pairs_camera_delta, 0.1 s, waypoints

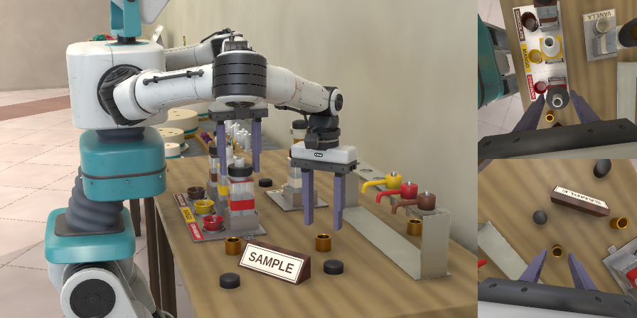R 180 133 1367, 3 97 25, -85 -11 52, 56. L 2 21 1480, 3 97 25, 97 -9 23, 66. Base. Camera 1364, -3 -97 -25

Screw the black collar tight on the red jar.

R: position x=+0 y=+0 z=+0 | L: position x=+1 y=+0 z=+1 rotation rx=-1.2 ry=-46.9 rz=-12.4
